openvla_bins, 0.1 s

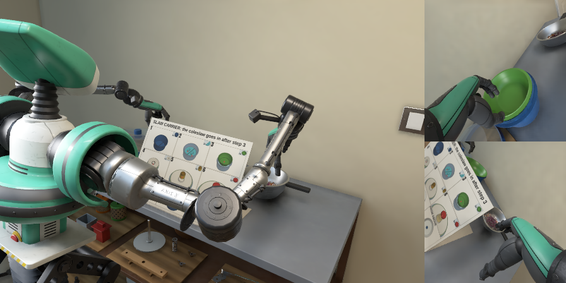R 183 65 966, -4 93 35, -4 -36 93, 96, tips 15 -12 123, 21 106 124, 4 106 125, -12 107 122, -28 104 102. L -229 -63 1398, 16 88 44, -87 34 -35, 40, tips 15 -19 124, 23 -74 125, 7 -74 125, -10 -40 66, -21 -39 59. Base. Camera 617, 5 -94 -35

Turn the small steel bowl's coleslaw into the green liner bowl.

130 132 136 135 125 127 255 128 130 129 128 126 129 128 126 128 128 126 128 128 126 129 128 128 128 128 128 128 106 128 128 128 128 128 128 128 128 128 128 128 128 128 128 128 128 128 128
